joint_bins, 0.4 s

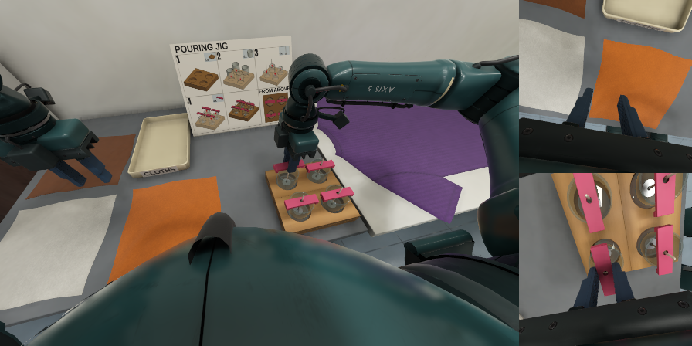R joints 94 46 -91 120 -87 90 -17, 380 -152 110, 0 0 -100, -100 -3 0, 22. L joints 108 67 -97 120 101 -95 53, 381 280 162, 0 0 -100, 0 -100 0, 39. Torso joints 305. Base. Head -12 52. Camera 103 -15 447, 61 -12 -78, -20 -98 0

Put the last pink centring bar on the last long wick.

124 128 126 128 123 125 128 36 128 128 128 128 128 128 128 90 128 128 128 128 128 128
